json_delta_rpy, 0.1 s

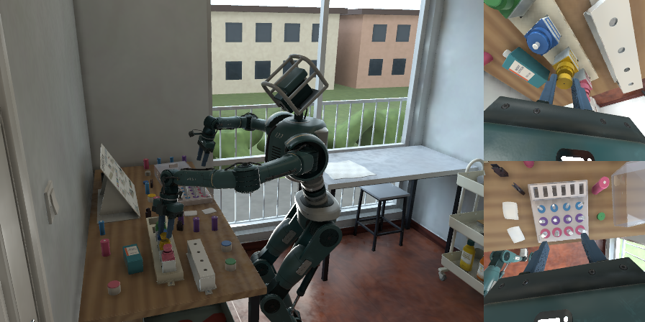R 444 -318 201, 26 -4 -96, 33 -94 13, 62. L 579 305 134, 14 18 -97, -79 61 0, 29. Base. Camera 431 1626 853, -9 -94 -32, -100 10 1

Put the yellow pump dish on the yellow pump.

{"left": {"rotation": {"roll": -0.1, "pitch": 0.1, "yaw": -0.4}, "grip": 0.14}}
